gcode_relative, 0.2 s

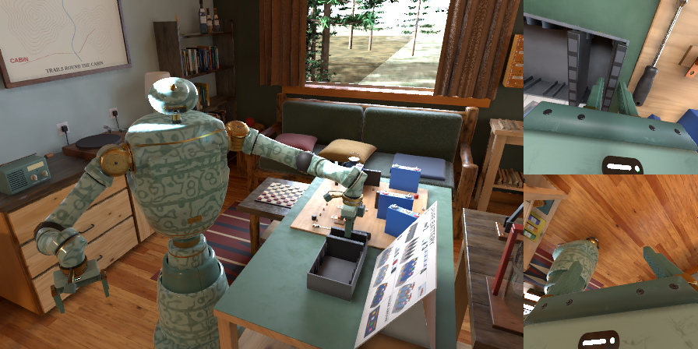R 374 -430 50, -9 0 -100, 0 -100 0, 110. L 564 435 85, 0 0 -100, -54 84 0, 25. Base. Camera 1326 -372 802, -79 46 -41, 51 86 -2

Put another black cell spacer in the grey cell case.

T2 G91 G1 X-1.3 Y0.9 Z16.4
